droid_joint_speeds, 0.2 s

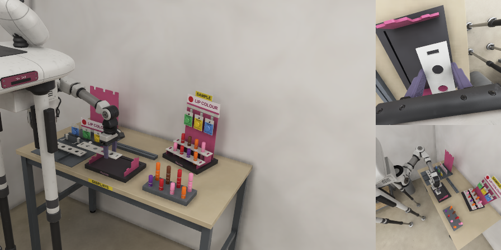R joints -43 101 102 139 92 74 -5, 528 -127 106, 0 1 -100, -100 0 0, 53. Torso joints 675. Base. Camera -721 -1113 948, 84 38 -39, 44 -89 8

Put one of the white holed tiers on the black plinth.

[0.70, -0.16, 0.13, -0.35, 0.11, 0.01, -0.37, 0.60, 0.000, 0.000, 0.000, 0.00]
